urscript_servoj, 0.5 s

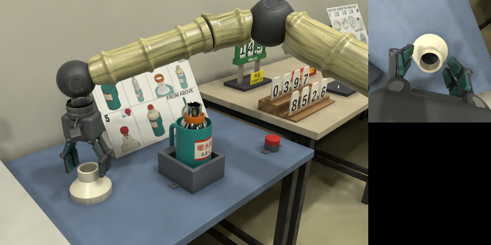R joints 110 17 62 76 -65 -75 -60, 876 -10 80, -1 0 -100, 94 34 0, 78. Torso joints 461. Camera 270 486 546, 49 -77 -42, -84 -54 0
servoj([1.9145, 0.3048, 1.0806, 1.3195, -1.1401, -1.3080, -1.0466])
rq_move(77)
set_torso([0.461])

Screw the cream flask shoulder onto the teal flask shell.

servoj([1.9088, 0.3039, 1.0744, 1.3211, -1.1427, -1.2977, -1.0457])
